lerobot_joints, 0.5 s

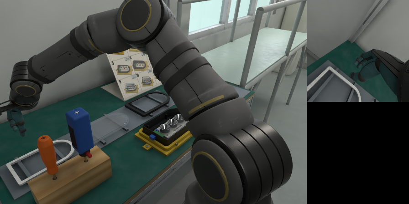R joints 17 51 43 84 -71 30 61, 624 137 106, 0 10 -100, 100 1 0, 23, tips 13 21 104, 20 57 105, 5 57 105. Torso joints 562. Base. Camera -10 244 507, 59 -62 -51, -72 -69 1
{"j1.pos": 16.7, "j2.pos": 50.8, "j3.pos": 43.0, "j4.pos": 84.5, "j5.pos": -71.3, "j6.pos": 29.7, "j7.pos": 61.3, "grip.pos": 29, "thumb_x.pos": 13.1, "thumb_y.pos": 21.4, "thumb_z.pos": 104.4, "index_x.pos": 19.9, "index_y.pos": 57.2, "index_z.pos": 105.2, "middle_x.pos": 5.3, "middle_y.pos": 56.9, "middle_z.pos": 105.1, "t1.pos": 561.8, "forward.pos": 0.0, "left.pos": 0.0, "turn_left.pos": 0.0}

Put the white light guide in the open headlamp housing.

{"j1.pos": 5.1, "j2.pos": 55.1, "j3.pos": 34.6, "j4.pos": 81.5, "j5.pos": -82.5, "j6.pos": 36.1, "j7.pos": 71.3, "grip.pos": 28, "thumb_x.pos": 13.1, "thumb_y.pos": 21.8, "thumb_z.pos": 104.7, "index_x.pos": 19.9, "index_y.pos": 57.2, "index_z.pos": 105.4, "middle_x.pos": 5.3, "middle_y.pos": 56.9, "middle_z.pos": 105.6, "t1.pos": 561.3, "forward.pos": 0.1, "left.pos": 0.2, "turn_left.pos": 0.0}
